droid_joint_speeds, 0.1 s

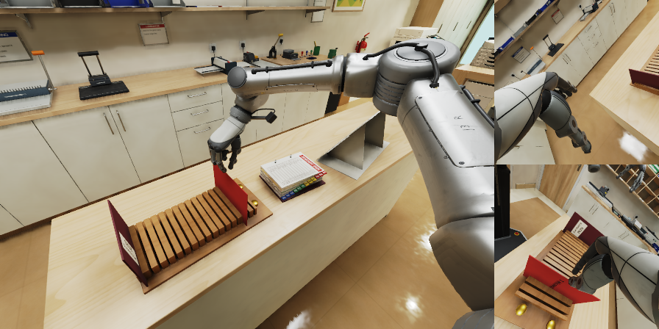R joints 98 49 -91 87 141 -63 -69, 632 -79 191, 0 0 -100, -38 92 0, 0, tips 17 40 134, 17 62 136, 6 47 80, -11 44 71. L joints 0 84 45 129 91 -99 35, 429 500 378, 0 0 -100, -100 -1 0, 104, tips 9 10 133, 25 -112 135, 6 -113 135, -11 -113 131. Torso joints 735. Base. Head -14 38. Camera 139 -19 586, 76 -19 -62, -24 -97 0

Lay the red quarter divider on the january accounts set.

[-0.08, -0.02, 0.00, 0.01, -0.05, 0.05, -0.02, 1.00, 0.000, 0.000, 0.000, 0.000, 0.000, 0.000, 0.000, 0.000, 0.000, 0.000, 0.000, 0.000, 0.00, 0.00, 0.00, 0.00, 0.00, 0.00, 0.00, 0.00, 0.000, 0.000, 0.000, 0.000, 0.000, 0.000, 0.000, 0.000, 0.000, 0.000, 0.000, 0.000, 0.000, 0.000, 0.000, 0.00, 0.00, 0.00]
